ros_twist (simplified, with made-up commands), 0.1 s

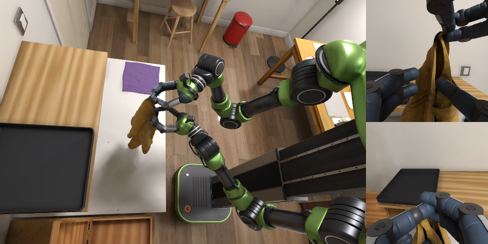R 590 -173 1400, 92 24 -31, 26 -97 -1, 0, tips 0 2 139, 12 0 143, -12 4 145. L 571 -148 1323, 98 -14 14, -14 -99 0, 21, tips 0 20 146, 12 -19 146, -12 -19 146. Base. Camera 649 195 2041, -23 -40 -89, -97 -1 25

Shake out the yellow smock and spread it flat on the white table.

right_twist: {linear: {x: -0.002, y: -0.004, z: 0.000}, angular: {x: 0.01, y: -0.05, z: -0.02}}
right_gripper: {position: 0.000}
right_thumb: {thumb_x: 0.000, thumb_y: 0.000, thumb_z: 0.000}
right_index: {index_x: 0.000, index_y: 0.000, index_z: 0.000}
right_middle: {middle_x: 0.000, middle_y: 0.000, middle_z: 0.000}
left_twist: {linear: {x: 0.000, y: 0.000, z: 0.000}, angular: {x: 0.00, y: 0.00, z: 0.00}}
left_gripper: {position: 0.022}
left_thumb: {thumb_x: 0.000, thumb_y: 0.000, thumb_z: 0.000}
left_index: {index_x: 0.000, index_y: 0.000, index_z: 0.000}
left_middle: {middle_x: 0.000, middle_y: 0.000, middle_z: 0.000}
cmd_vel: {linear: {x: 0.000, y: 0.000}, angular: {z: 0.00}}
